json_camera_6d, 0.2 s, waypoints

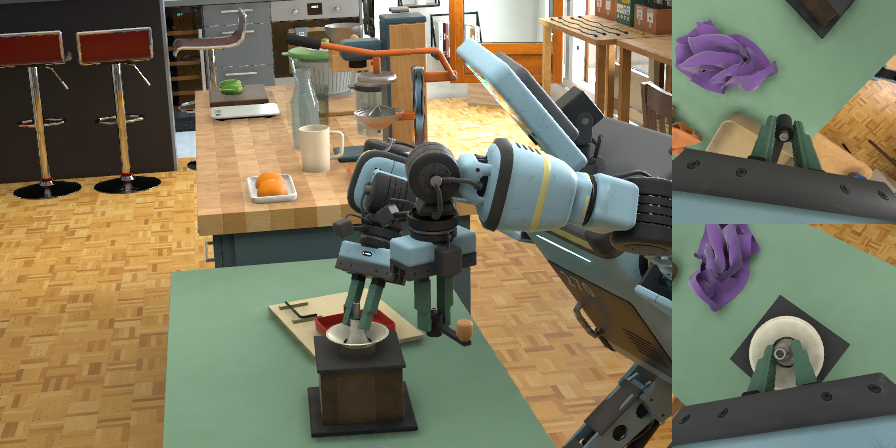R 34 156 1804, -27 96 -12, -80 -15 58, 21. L 134 130 1536, 3 95 30, 86 -18 47, 22. Base. Camera 1626, -4 -95 -30
{"right": {"position": [0.034, 0.156, 1.804], "rotation": [-0.539, -0.252, -0.804, -0.798, -0.153, 0.583], "gripper": 0.021}, "left": {"position": [0.134, 0.130, 1.536], "rotation": [-0.503, -0.242, 0.830, 0.863, -0.180, 0.471], "gripper": 0.022}, "base": [0.000, 0.000, 0.000]}

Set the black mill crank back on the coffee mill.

{"right": {"position": [0.034, 0.156, 1.804], "rotation": [-0.538, -0.247, -0.806, -0.798, -0.157, 0.581], "gripper": 0.040}, "left": {"position": [0.133, 0.129, 1.536], "rotation": [-0.503, -0.241, 0.830, 0.863, -0.180, 0.471], "gripper": 0.000}, "base": [0.000, 0.000, -0.001]}
